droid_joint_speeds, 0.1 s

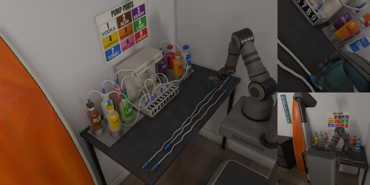R joints 20 34 -20 126 -62 -30 34, 408 -201 37, 0 -7 -100, 100 -3 0, 24, tips 13 21 104, 20 58 105, 6 57 106. Torso joints 578. Base. Camera -150 1048 1072, 56 -55 -62, -75 -65 -11

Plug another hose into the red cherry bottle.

[-0.23, 0.12, -0.05, 0.07, 0.73, 0.04, -0.24, 0.70, 0.000, 0.000, 0.000, 0.000, 0.000, 0.000, 0.000, 0.000, 0.000, 0.000, 0.000, 0.000, 0.00]
